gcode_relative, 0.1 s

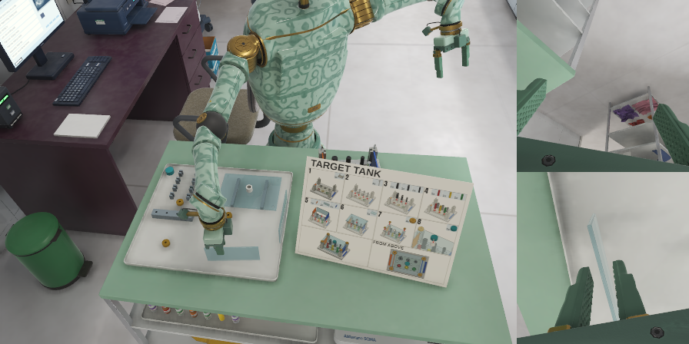R 547 -592 80, 1 0 -100, -86 51 0, 22. L 428 378 231, 38 0 -92, 0 100 0, 110. Base. Camera 1189 -738 1056, -62 28 -73, 49 87 -8

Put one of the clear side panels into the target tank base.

T1 G91 G1 X0.0 Y0.2 Z-4.3
